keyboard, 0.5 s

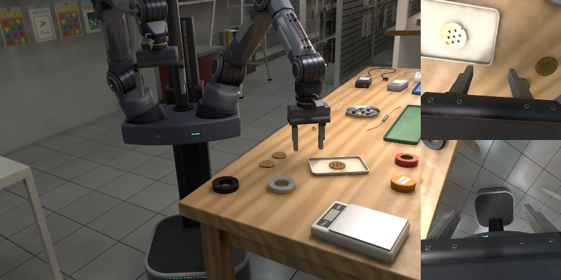R -161 258 1070, 0 100 0, -100 0 3, 110. L 245 442 1017, 0 100 0, -100 0 3, 60. Camera 495, -3 37 93, 100 9 0

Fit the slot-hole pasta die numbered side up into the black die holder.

L> a64 f7 w48
